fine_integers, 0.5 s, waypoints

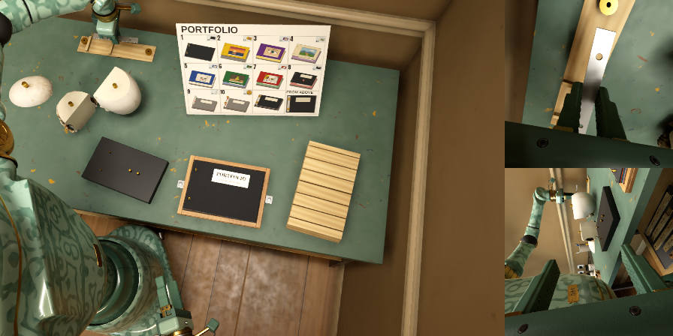R 293 -122 918, 1 99 -17, 16 -17 -97, 73. L 336 665 868, -9 5 -100, -38 -92 -1, 17. Base. Camera 491 -223 2019, 9 28 -96, 94 -33 0
29294,-12183,91755,-17355,-1330,-1276,7338,33604,66517,86768,-30455,6049,1461,1670,0,0,0

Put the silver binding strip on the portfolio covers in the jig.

29292,-12183,91749,-17360,-1328,-1277,7338,36536,52915,96171,-31197,310,1143,0,0,3,0
